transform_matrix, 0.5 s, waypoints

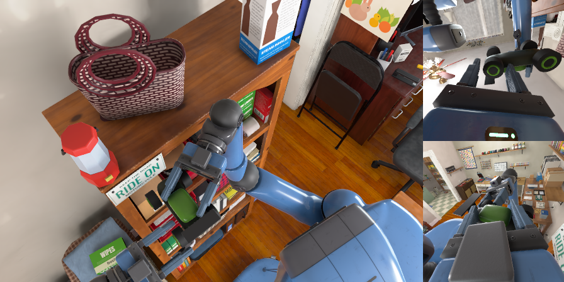R 334 185 1939, -36 92 -14, 93 37 2, 73. L 293 239 1902, -10 -100 -1, 93 -9 36, 57. Camera 115 292 2627, 36 -32 -87, -68 -73 -2
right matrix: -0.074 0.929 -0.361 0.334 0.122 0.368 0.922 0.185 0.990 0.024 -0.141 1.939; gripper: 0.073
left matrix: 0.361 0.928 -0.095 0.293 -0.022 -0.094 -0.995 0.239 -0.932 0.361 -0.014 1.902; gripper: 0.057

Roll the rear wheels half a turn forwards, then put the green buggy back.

right matrix: -0.074 0.928 -0.366 0.334 0.119 0.373 0.920 0.185 0.990 0.025 -0.138 1.939; gripper: 0.064
left matrix: 0.237 0.967 -0.096 0.292 -0.010 -0.096 -0.995 0.239 -0.972 0.237 -0.013 1.901; gripper: 0.038
